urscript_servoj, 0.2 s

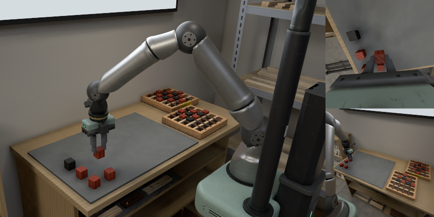R joints -28 36 7 95 -5 48 43, 503 298 900, 0 0 -100, -11 -99 0, 30. Torso joints 499. Camera -338 930 1530, 60 -69 -40, -74 -67 6
servoj([-0.4866, 0.6342, 0.1171, 1.6632, -0.0946, 0.8450, 0.7528])
rq_move(186)
set_torso([0.499])

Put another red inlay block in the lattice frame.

servoj([-0.4062, 0.5530, 0.1214, 1.7357, -0.0835, 0.8578, 0.6636])
rq_move(253)
